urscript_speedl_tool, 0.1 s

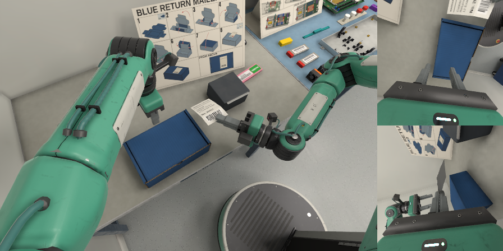R 107 553 306, -87 12 47, 8 99 -11, 0. L -100 494 291, 0 100 0, 54 0 -84, 50. Base. Camera 690, 1 89 45, 100 -2 0

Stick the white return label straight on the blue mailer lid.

speedl(in_tool([-0.267, 0.005, 0.125, 0.00, -0.06, -0.02]), a=5) # right
rq_move(252) # right
speedl(in_tool([-0.003, 0.003, -0.001, 0.00, 0.00, 0.00]), a=5) # left
rq_move(140) # left
set_base([0.000, 0.000, 0.00])
